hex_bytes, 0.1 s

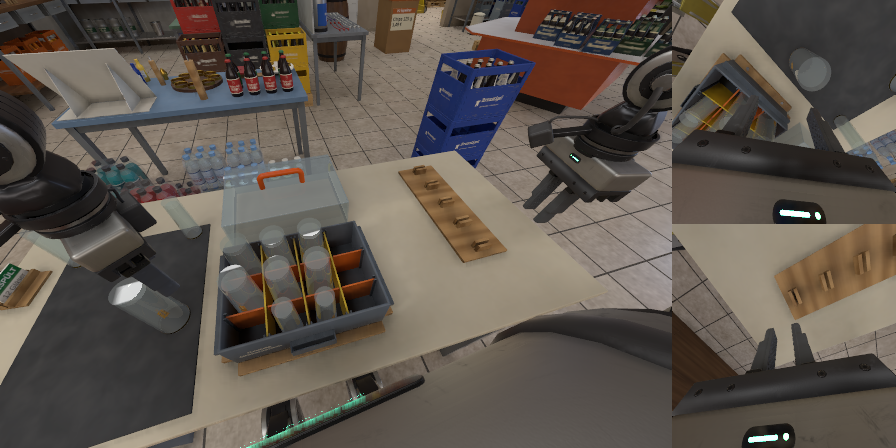R 359 289 273, 0 100 0, -4 0 100, 22. L -262 292 155, 0 100 0, -77 0 63, 69. Base. Head -19 50. Camera 461, 0 77 64, 100 0 0

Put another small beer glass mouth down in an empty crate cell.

800800800800800800CC688E85F80C8067F680F607800800800800800
